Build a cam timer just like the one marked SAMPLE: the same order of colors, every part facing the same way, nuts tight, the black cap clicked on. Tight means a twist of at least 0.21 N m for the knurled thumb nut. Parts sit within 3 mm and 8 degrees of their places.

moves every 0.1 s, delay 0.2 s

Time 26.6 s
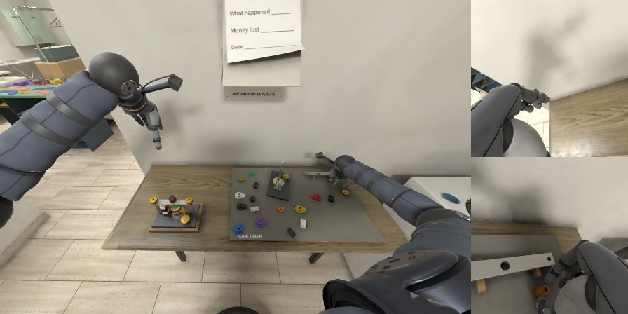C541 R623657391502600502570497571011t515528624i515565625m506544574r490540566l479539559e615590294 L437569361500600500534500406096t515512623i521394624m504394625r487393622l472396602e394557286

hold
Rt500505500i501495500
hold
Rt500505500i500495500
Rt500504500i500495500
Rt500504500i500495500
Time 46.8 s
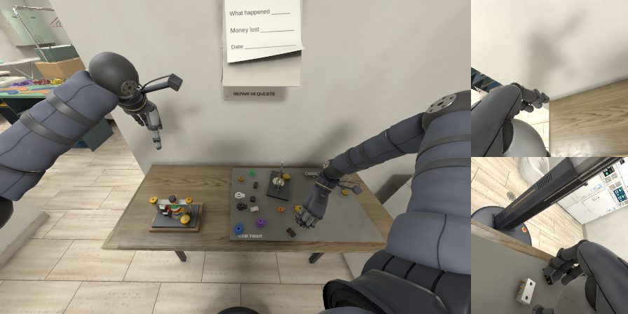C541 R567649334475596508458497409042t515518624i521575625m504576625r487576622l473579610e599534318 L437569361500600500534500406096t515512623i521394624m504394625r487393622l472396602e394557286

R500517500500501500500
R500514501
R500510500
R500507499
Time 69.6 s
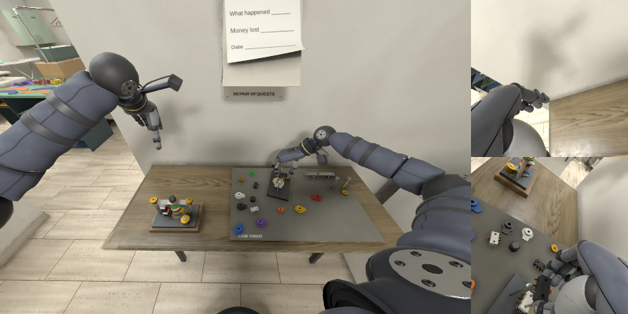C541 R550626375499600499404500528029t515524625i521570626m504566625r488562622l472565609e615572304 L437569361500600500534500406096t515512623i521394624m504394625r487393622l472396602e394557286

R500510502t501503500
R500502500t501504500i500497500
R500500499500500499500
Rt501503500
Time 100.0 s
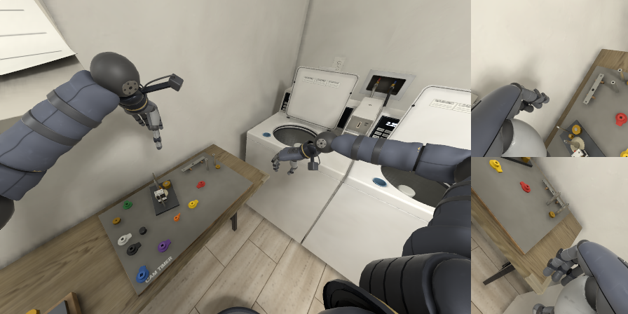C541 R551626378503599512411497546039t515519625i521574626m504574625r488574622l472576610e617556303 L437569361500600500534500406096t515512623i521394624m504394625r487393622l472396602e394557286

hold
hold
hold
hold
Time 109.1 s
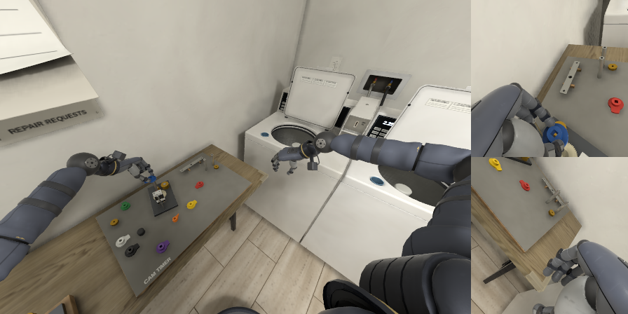C541 R550626378503599512411497545039t515519625i521574626m504574625r488574622l472576610e617556303 L407626369541591502502501400011t515471624i515437626m507455563r490457556l478459551e381589264

L500507500
L500507501
L500507500
L500510499
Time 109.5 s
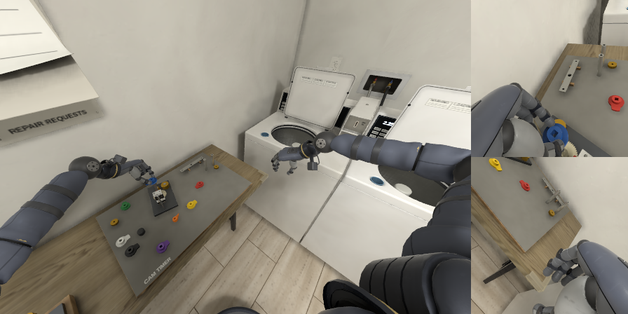C541 R551626378503599512411497545039t515519625i521574626m504574625r488574622l472576610e617556303 L407629369542591502501502400010t515471625i515436626m507455563r490457557l478459551e381591264

L500516500
L500520500
L500521500
L500521500
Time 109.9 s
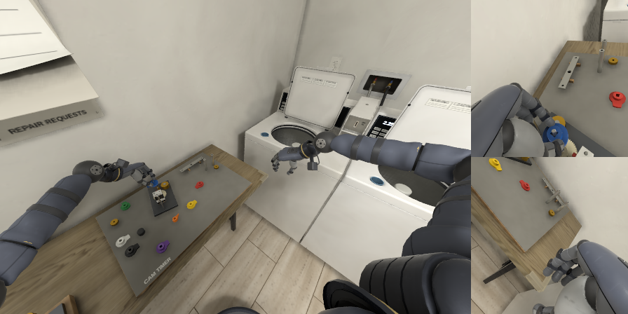C541 R550626378503599513411497545039t515519625i521574626m504574625r488574622l472576610e617556303 L407634369542591502501502400010t516471625i515436626m507455564r490457557l478459551e383593264

L500520500
L500520499
L500521499
L500517500
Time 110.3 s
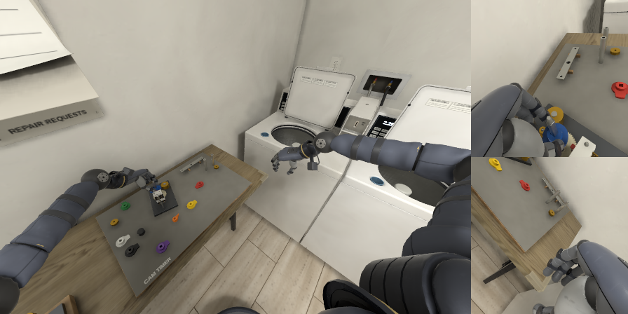C541 R551626378503599512411497545039t515519625i521574626m504574625r488574622l472576610e617556303 L407643369542591502501502400010t516471625i515436626m507455564r490457557l478459551e385596264

L500512500
L500506500
hold
hold
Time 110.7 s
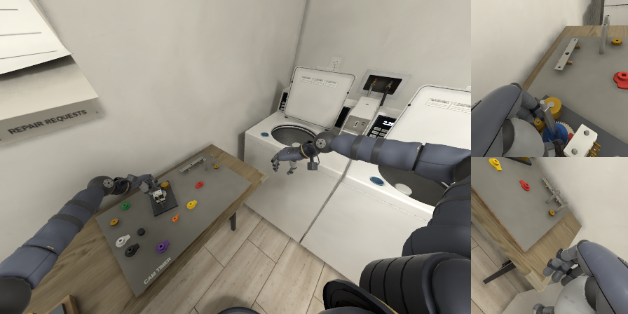C541 R551626378503599512411497545039t515519625i521574626m504574625r488574622l472576610e617556303 L407651369542591502501502400010t515471625i515436626m507455564r490457557l478459551e388599265

Lt500492498i501509498m500501501l500500501
Lt500497499i501503499m500501505r500501504
Lt499503499i500497499m500503506l500501504
Lt499504500i500495500m499500506r500502507l501502507
Lt499505500m499499504
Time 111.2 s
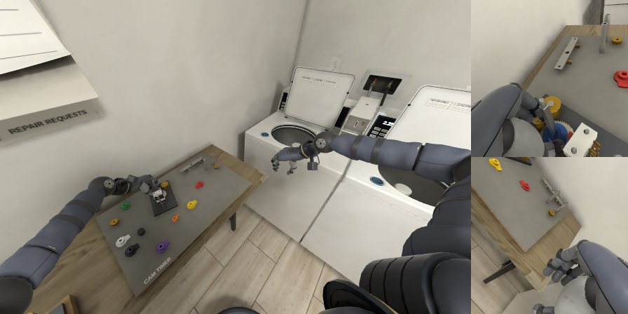C541 R550626378503599513411497546039t515519625i521574626m504574625r488574622l472576610e617556303 L407651369542591502501502400010t516471625i515436626m507456565r490458558l478459552e388600265

Li500497500m500499504r500501504
L500497500t500503500m500500502l500500502
L500490500t500501500m500500502
L500481500t500499500i500501500
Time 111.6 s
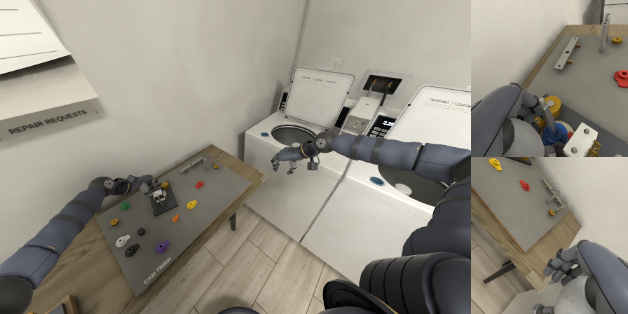C541 R550626378503599512411497545039t515519625i521574626m504574625r488574622l472576610e617556303 L407651369542591502501502400017t515475624i515431626m506456572r490460565l479461559e388600265

L500472499t500499500e489487498
L500466499
L500465500
L500467500500500500500
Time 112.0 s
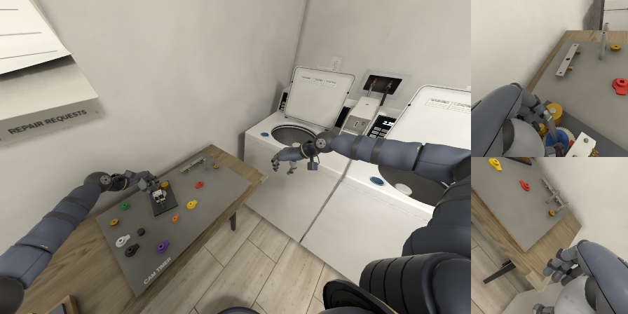C541 R551626378503599512411497545039t515519625i521574626m504574625r488574622l472576610e617556303 L407644369542591502501502400017t515475624i515431625m506456574r490460566l479461560e385596264

L500470500
L500479500
L500490500
hold
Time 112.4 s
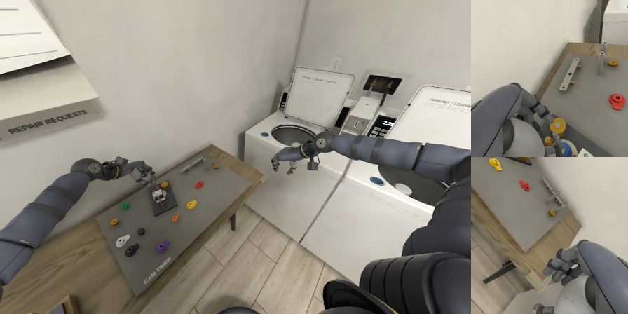C541 R550626378503599512411497545039t515519625i521574626m504574625r488574622l472576610e617556303 L407629369541591503501502400016t515475624i515431625m506456574r490460566l479461560e381591264

hold
hold
B501500496
B503500483
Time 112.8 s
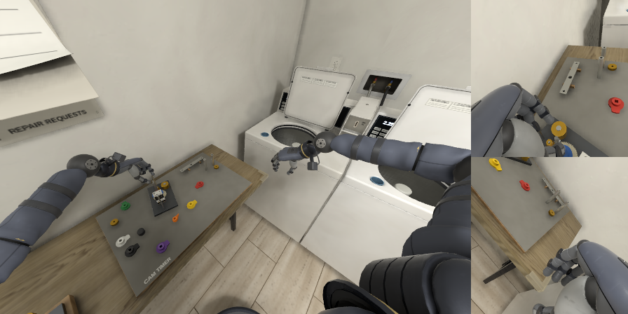C541 R551626378503599512411497545039t515519625i521574626m504574625r488574622l472576610e617556303 L407626369541591503501502400016t515475624i515431625m506456574r490460566l479461560e381590264

B507500466
R502501500 L502500501 B510500451
L503501503 B512499441
R502501501 B513499436
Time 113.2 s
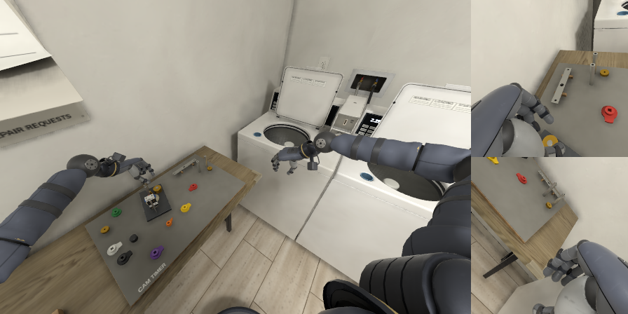C540 R551626378503599513411497545039t515519625i521574626m504574625r488574622l472576610e616556305 L407626369542591503501503400016t515475624i515431625m506456574r490460566l479461560e381590262

L501499500 B512499437
B511499443
B510499452
B507500467
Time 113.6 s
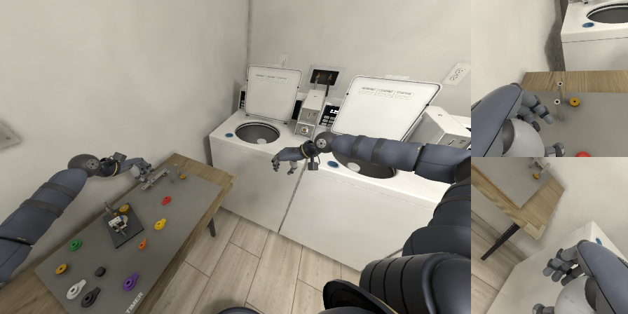C541 R551627378503599512411497546039t515519625i521574626m504574625r488574622l472576610e616556304 L407626369542591502501502400016t515475624i515431625m506456574r490460566l479461560e380590261

B503500484
R497499499 L497500498
hold
R499499499
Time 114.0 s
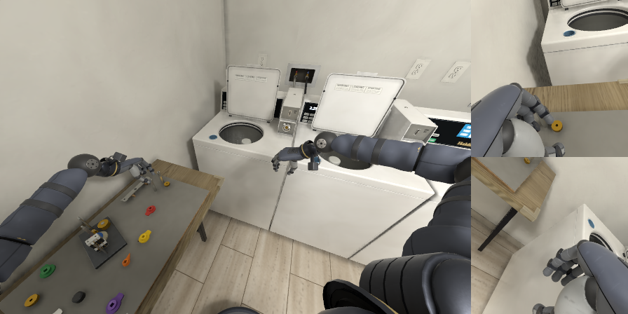C541 R551627378503599512411497546039t515519625i521574626m504574625r488574622l472576610e617556302 L407626369541591502501502400016t515475624i515431625m506456574r490460566l479461560e381590264

hold
hold
hold
hold
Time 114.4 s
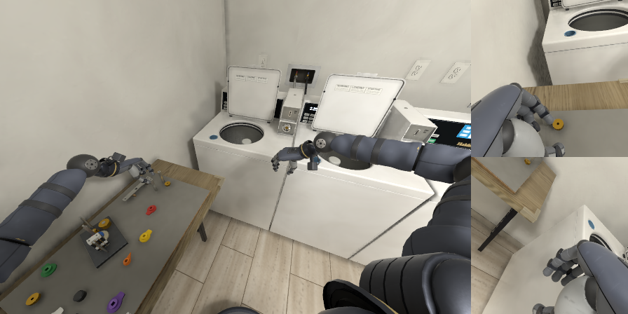C541 R550626378503599513411497545039t515519625i521574626m504574625r488574622l472576610e617556303 L407626369541591503501502400016t515475624i515431625m506456574r490460566l479461560e381590264

hold
L500504490500513502500t500506500i500494500
L502509481500526503500t500508500i500491500
L503511479500530503500t500507500
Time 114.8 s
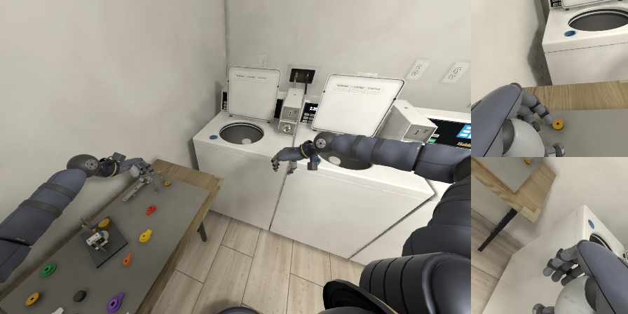C541 R551626378503599513411497545039t515519625i521574626m504574625r488574622l472576610e617556303 L407627368541591501498502400017t515475624i515431625m506456574r490460566l479461560e381590264

L502511479501531503500
L502510478502531503500
L502511477502531504500
L503511477502531504500
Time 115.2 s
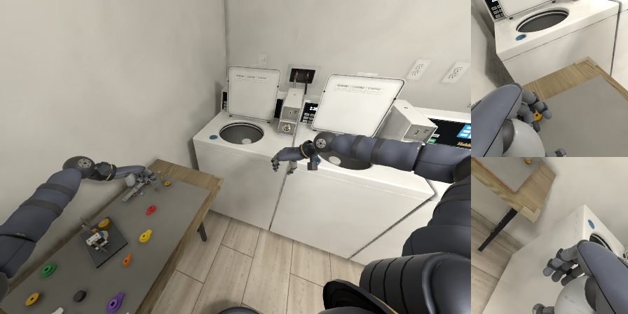C541 R550626378503599512411497545039t515519625i521574626m504574625r488574622l472576610e617556303 L407632358533593485454502411029t515483624i515422625m506456574r490460566l479461560e383590266

L503511478502531503500
L502511477502530502500
L503511477502530502500
L502511476502531502500
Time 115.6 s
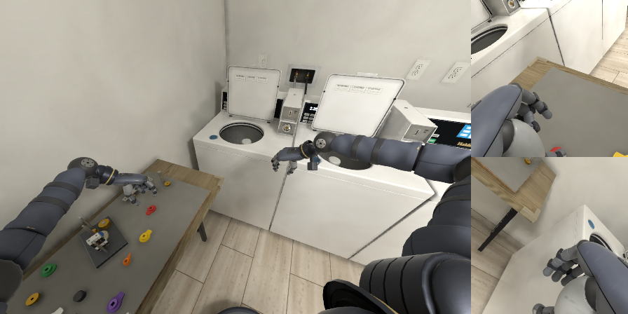C541 R550626378503599513411497545039t515519625i521574626m504574625r488574622l472576610e617556303 L408637348519595476418502442029t515483624i515422625m506456574r490460566l479461560e386590270

L503510476503531502500e503498504
L503511477503530501500e501499501
L502511476503530501500
L502511476503531500500
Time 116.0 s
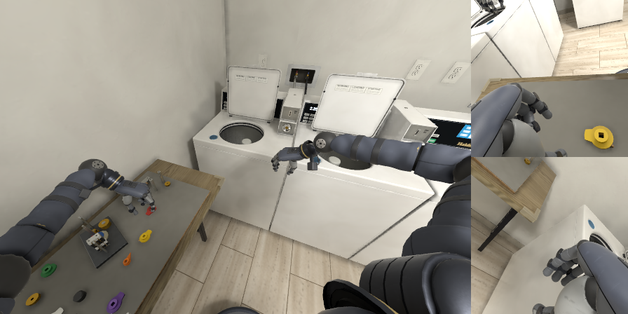C541 R550626378503599513411497546039t515519625i521574626m504574625r488574622l472576610e617556303 L409642337504597475401501486029t515483624i515422625m506456574r490460566l479461560e388590272

L502511476503530500500
L502511476503530499500
L501510477503528499500
L501506486502517499500
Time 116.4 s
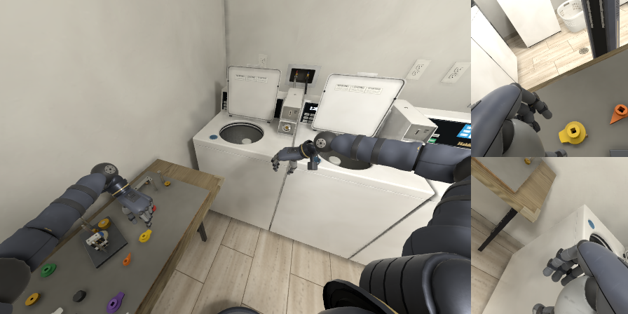C541 R550626378503599512411497545039t515519625i521574626m504574625r488574622l472576610e617556303 L409646327494598481405500532029t515483624i515422625m506456574r490460566l479461560e388592271

hold
hold
hold
L501508500499501500500
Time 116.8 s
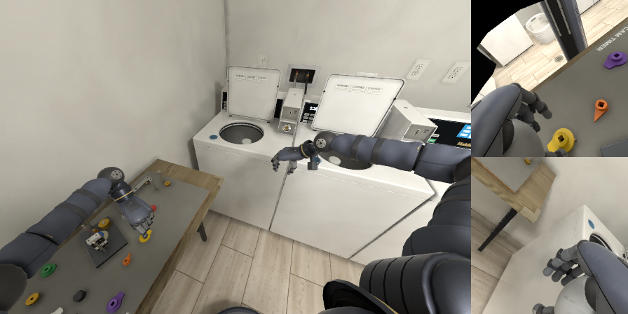C541 R550626378503599513411497545039t515519625i521574626m504574625r488574622l472576610e617556303 L409649322491599485414500552029t515483624i515422625m506456574r490460566l479461560e387593269

L501516500
L501517500500501501500
L500514500
L500510500
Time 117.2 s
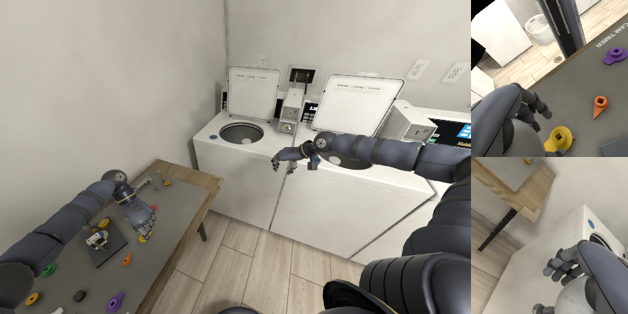C541 R550626378503599513411497545039t515519625i521574626m504574625r488574622l472576610e617556303 L409653322491598484415501552029t515483624i515422625m506456574r490460566l479461560e388594270

L500506500
L500503500
hold
hold
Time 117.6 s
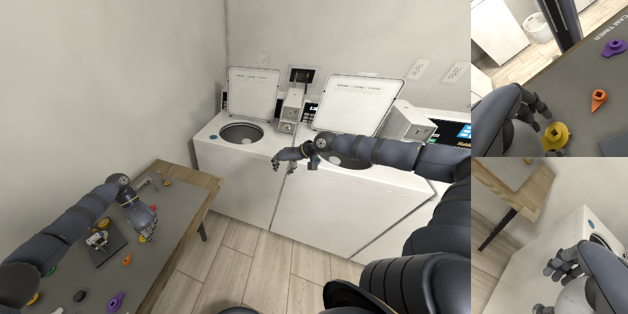C541 R550626378503599513411497545039t515519625i521574626m504574625r488574622l472576610e617556303 L410657322490598485415500553029t515483624i515422625m506456574r490460566l479461560e390596270

Lt500495500i499504500
Lt500494500i499505500
Li500505500
Lt500496500i500506500
Lt500496500i500506500
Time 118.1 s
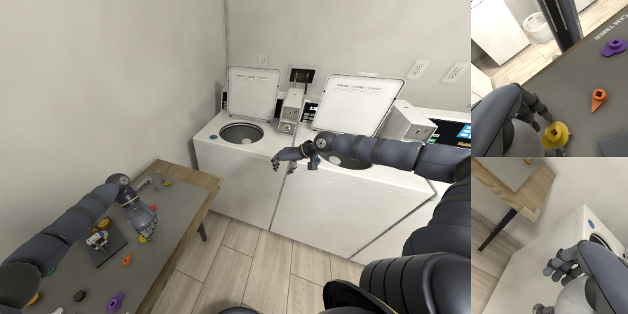C541 R550626378503599512411497545039t515519625i521574626m504574625r488574622l472576610e617556303 L410657322490598485415500553023t515479624i515426625m506456574r490460566l479461560e390596270

Li500506500
Lt500496500i500506500
Lt500496500i500506500
Lt500496500i501506500
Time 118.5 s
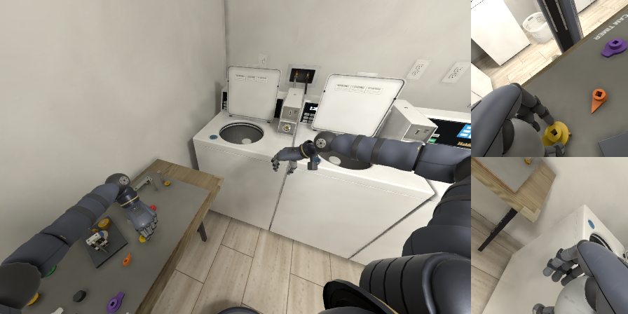C541 R550626378503599512411497545039t515519625i521574626m504574625r488574622l472576610e617556303 L410657322490598485415500553015t515475624i515433626m506456574r490460566l479461560e390596270

Lt500496500i501507500
Lt500499500i500503499
Lt500493498i501509497m500500499r500500499l500500499
Lt501486496i502515495m500500497r500500497l500500497
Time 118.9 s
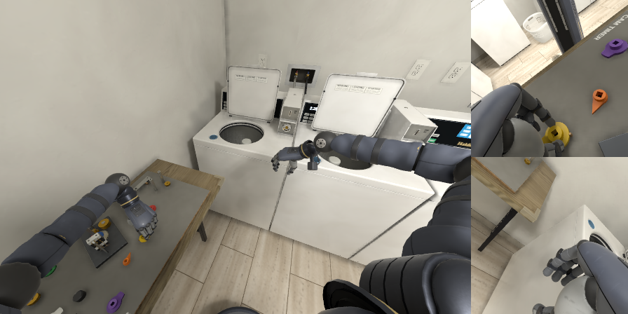C541 R550626378503599513411497545039t515519625i521574626m504574625r488574622l472576610e617556303 L410657322490598485415500553010t515472625i515437627m506456574r490460566l479461560e390596270

Lt501483494i503519493l501500497
Lm500500497r500500497
Lm500500497r500500497l501499498
L499499500m500500497l500500498
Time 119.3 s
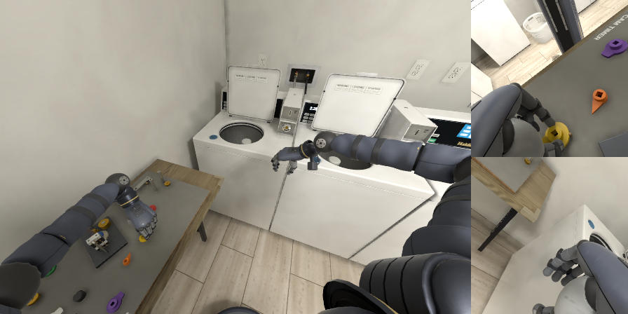C541 R550626378503599513411497545039t515519625i521574626m504574625r488574622l472576610e617556303 L410657322490598485415500553010t515471624i515437626m506456571r490460563l479461557e390596270

L499494500m500500497r500500497l500500498
L498487499500498500500t501486496i503516494m500500497l500500498
L488476499500489500500t501488497i502514495m500500497r500499497l500499498e485489491
L476467499500479500500t501493498i502509497m500500497l500499498
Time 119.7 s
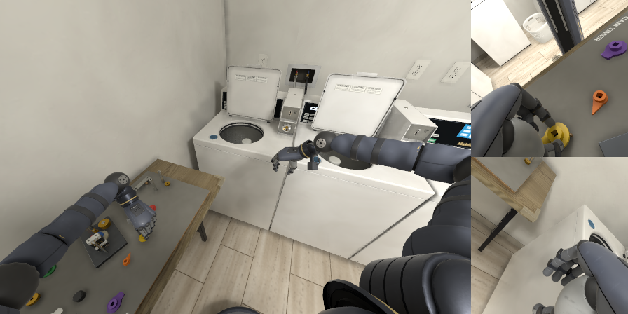C541 R550626378503599512411497545039t515519625i521574626m504574625r488574622l472576610e617556303 L410655322490598485415500553010t515471624i515437626m506456568r491460560l479460554e389596270

L468461498500474499500t501491498i501510497m500500497r499499498l500499498
L466459497500471499500t501491498m500499498r499499499
L466458498500470500500t501492498i501507498r499498499l500499499
L466459498500470500500t501491498i501508498
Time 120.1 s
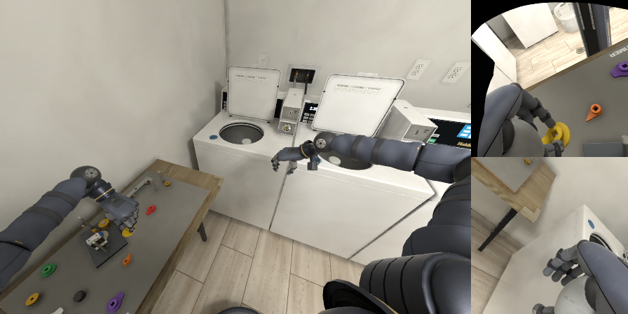C541 R550626378503599512411497546039t515519625i521574626m504574625r488574622l472576610e617556303 L399640321496598483403500523009t515472624i515439625m507456564r490459557l478459552e381591263

L465465497500469500500
L464473497500469500500t501490498e483486473
L464483497500469500500i502509497e485488474
L465493498500470500500
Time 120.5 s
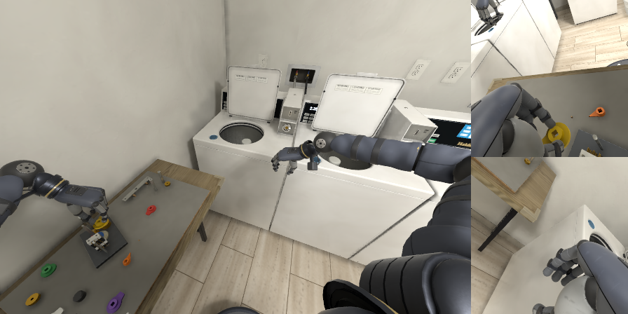C541 R550626378503599512411497545039t515519625i521574626m504574625r488574622l472576610e617556303 L383624321504598483403500475010t515472624i515439625m507455563r490457556l478458551e371584252

L472507498500475500500t501489497
L479516498500482500500i501509497
L489513499500491500500t501487496i501511496
Li501512496
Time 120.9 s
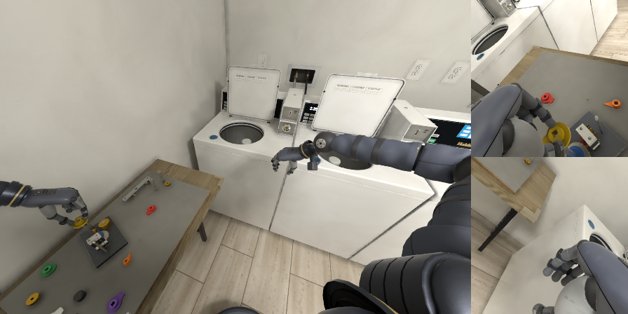C541 R551626378503599513411497545039t515519625i521574626m504574625r488574622l472576610e617556303 L370623320511598486421500438009t515472624i516439625m507455563r490457556l478458551e366581241

Lt502487496
L500500500500500501500t502486496
L500500499i502512496
Lt502485496i502513496
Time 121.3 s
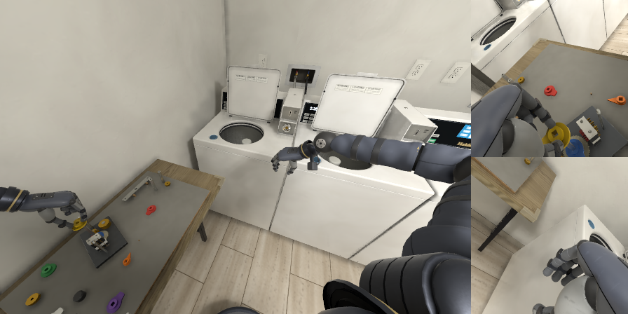C541 R550626378503599512411497545039t515519625i521574626m504574625r488574622l472576610e617556303 L368625320512598486425500434009t515472624i516440625m507455563r490457556l478458551e366582239

L500500500501500500500
L501501501503499500500
L501502502505498501500t502484495i502514495
L501505501503498501500
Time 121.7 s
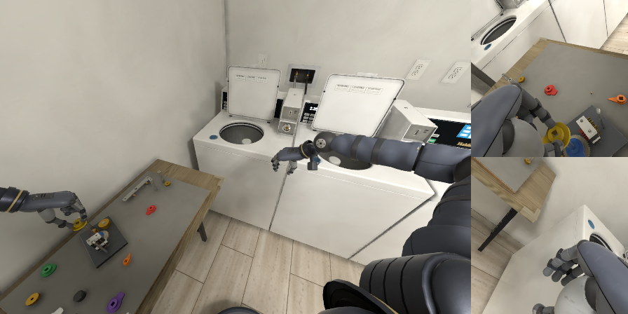C541 R551626378503599513411497545039t515519625i521574626m504574625r488574622l472576610e617556303 L368625320512599487425500434009t515471624i516439625m507455563r490457556l478458551e366582239

L500507500
L500508500t502483495i502515495
L500508500
L501508500
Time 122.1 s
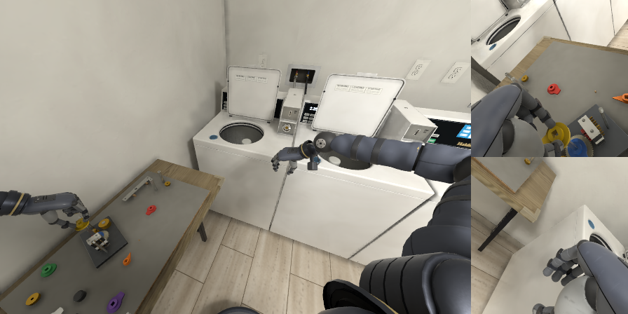C541 R550626378503599513411497545039t515519625i521574626m504574625r488574622l472576610e617556303 L368628321511599491426502432009t515471624i516440625m507455563r490457556l478458551e366583236

L501509500
L500514499
L500520500
L500522500
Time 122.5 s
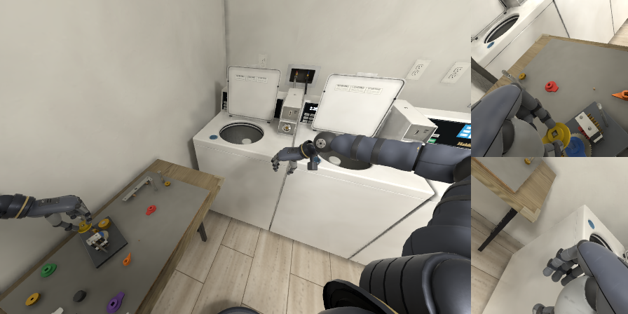C541 R550626378503599513411497545039t515519625i521574626m504574625r488574622l472576610e617556303 L369632321511599491426502432009t514472624i516440625m507455563r490457556l478458551e366585236

L500522500
L500522500
L500520500
L500515500
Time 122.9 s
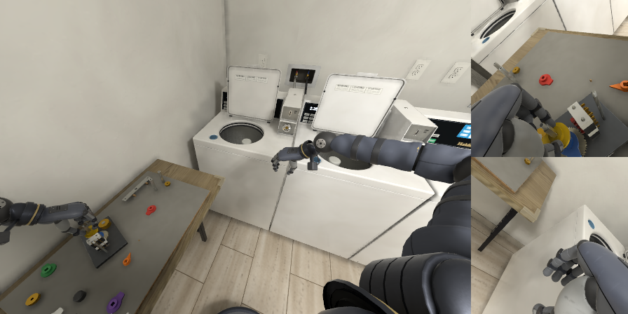C541 R550626378503599512411497545039t515519625i521574626m504574625r488574622l472576610e617556303 L369642320511599491426502432009t514472624i516440625m507455563r490457556l478458551e368588237

L500510500
hold
Lt504482495
hold
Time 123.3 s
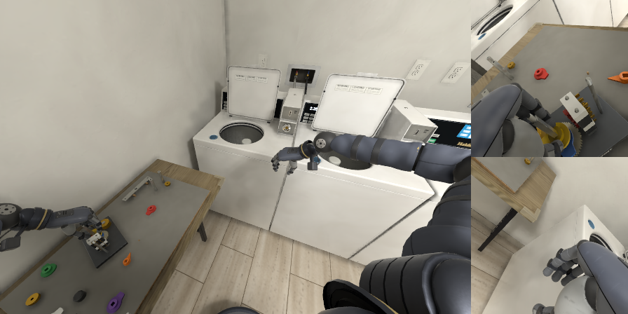C541 R550626378503599513411497545039t515519625i521574626m504574625r488574622l472576610e617556303 L368648320511599491426502432009t514472624i516440625m507455563r490457556l478458551e369591238

hold
Lt502487496i502511496
Lt500495499i500504499
Lt500501500i500499500
Lt500502500i500498500
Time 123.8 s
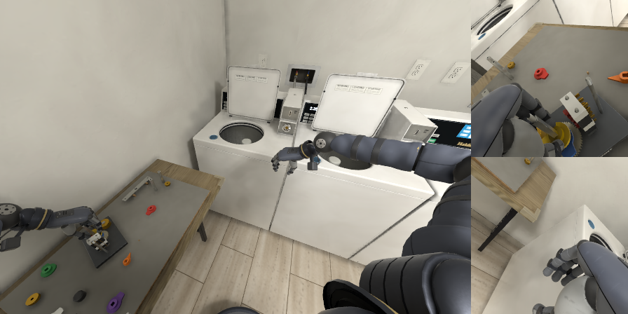C541 R550626378503599512411497545039t515519625i521574626m504574625r488574622l472576610e617556303 L368648320511599491426502432009t515471624i516440625m507455563r490457556l478458551e369591238

Lt500504500i500497500
Lt500504500i500496500
Lt500502500i500495500m500500502r500501501l500501501
Lm500499504r500501504l500500503
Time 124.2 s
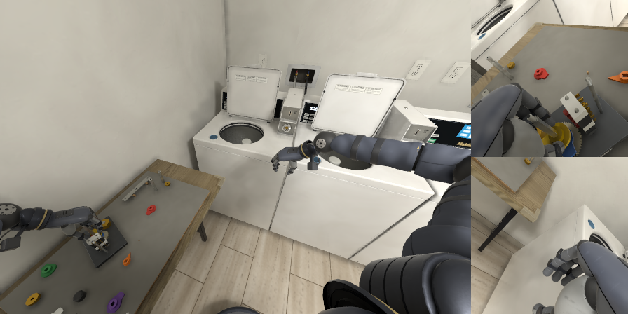C541 R550626378503599512411497545039t515519625i521574626m504574625r488574622l472576610e617556303 L368648320511599491426502432013t515474624i516437625m507455563r490457556l478458551e369591238

Lt500499500m500502507l500501504
L500495500r500501507
L500489500i499499500m500501505l501503504
L500480500m500500502r500501504l501502503e495489496
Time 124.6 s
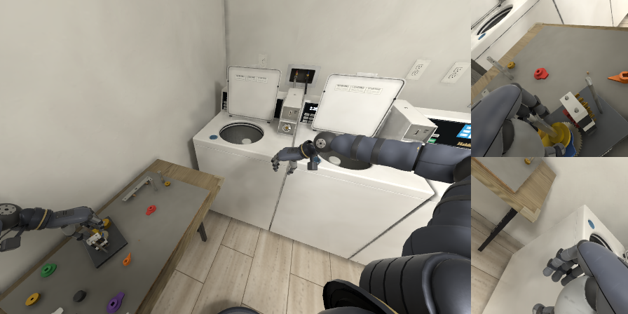C541 R550626378503599512411497545039t515519625i521574626m504574625r488574622l472576610e617556303 L368648320511599491426502432017t515476624i516432625m507455567r490458559l478459554e369591238

L500473500m500500502r500500502l501501503
L500469500m500500502
L501469500
L500472500m499500502l500500501
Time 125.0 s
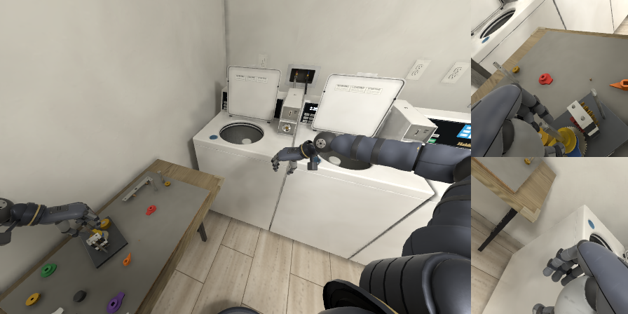C541 R550626378503599513411497545039t515519625i521574626m504574625r488574622l472576610e617556303 L368639320511599491426502432016t515475624i515431625m507457572r490460565l479461558e367587237

L500477499
L500487500
L500496500
hold
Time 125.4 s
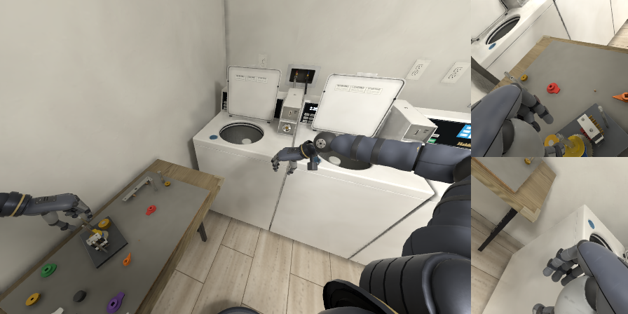C541 R550626378503599512411497545039t515519625i521574626m504574625r488574622l472576610e617556303 L368627320511599491426502432016t515475624i515431625m506457574r490459566l478461560e366583236

hold
L509500508500488500500t500509500i500492500
L518499516500477500500
L521499518500473500500
